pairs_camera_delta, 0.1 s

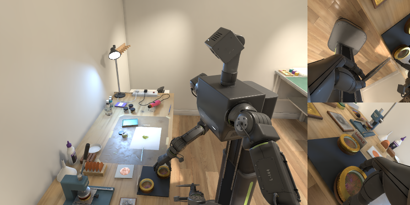R 57 412 1172, 3 89 45, -99 9 -12, 73, tips 14 -4 105, 20 82 105, 4 82 105, -8 35 47, -18 35 43. L 187 401 924, 11 -45 89, -19 -88 -43, 2, tips 12 -32 105, 20 -47 105, 5 -46 105, -8 -34 52, -18 -33 47. Base. Camera 1693, -3 -89 -46

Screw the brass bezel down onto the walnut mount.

R: position x=+0 y=+0 z=+0 rotation rx=+0.0 ry=+0.0 rz=+0.1 grip=-15 thumb thumb_x=-1 thumb_y=+0 thumb_z=+0 index index_x=+0 index_y=+0 index_z=+1 middle middle_x=+0 middle_y=+0 middle_z=+1 ring ring_x=+0 ring_y=-1 ring_z=+0 little little_x=+0 little_y=-1 little_z=+1 | L: position x=+0 y=+0 z=+0 grip=-2 thumb thumb_x=+0 thumb_y=-4 thumb_z=-1 index index_x=+0 index_y=+2 index_z=-1 middle middle_x=+0 middle_y=+2 middle_z=-1 ring ring_x=+0 ring_y=+0 ring_z=+0 little little_x=+0 little_y=+0 little_z=+0 | base forward=+0 left=+0 turn_left=+0.0
